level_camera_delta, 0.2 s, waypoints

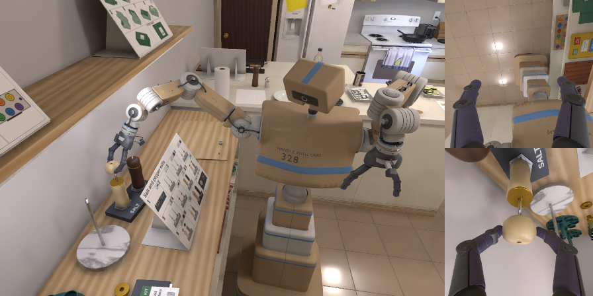R -430 660 843, -45 81 -38, 66 0 -75, 50, tips 0 -33 146, 0 34 146. L 454 559 607, 0 100 0, -98 0 21, 126, tips 0 75 146, 0 -74 147. Base. Camera 902, 0 56 83, 100 -1 0

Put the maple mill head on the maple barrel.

R501518501500500500485t500517496i500474493 L500500500500500500500 B500500500
